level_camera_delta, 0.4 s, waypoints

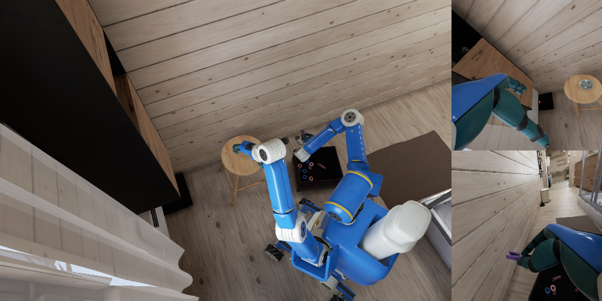R 369 1630 969, -24 58 77, 96 4 27, 0, tips 17 38 124, 16 59 126, 7 45 63. L 12 1061 536, 0 100 0, 78 0 -63, 96, tips 15 12 123, 21 -106 124, 4 -106 125. Base. Camera 2152, -7 88 47, 100 8 0

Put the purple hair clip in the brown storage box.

R583645486482550503500t501513495i502487496m500500501 L500500500500500500500 B500500500
